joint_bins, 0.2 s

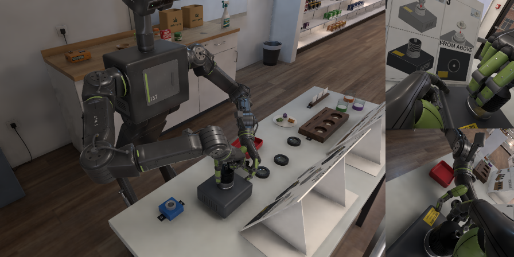R joints 74 33 -73 92 -78 71 134, 456 -42 124, 0 0 -100, -16 99 0, 69, tips 15 5 124, 23 89 125, 6 89 125, -10 40 66, -22 39 60. L joints 25 42 -47 114 43 -33 73, 456 27 76, -1 -85 -53, -100 1 0, 45, tips 15 -6 121, 16 -88 123, 6 -43 74, -10 -40 66, -21 -39 60. Torso joints 450. Base. Camera 870 -567 734, -61 57 -55, 70 72 -3

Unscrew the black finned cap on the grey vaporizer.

128 128 128 128 128 128 128 184 128 128 128 128 128 128 128 128 128 128 128 128 128 128 128 128 128 128 128 128 128 128 117 127 127 127 127 128 127 128 128 128 128 128 128 128 128 128 128 128 128 128
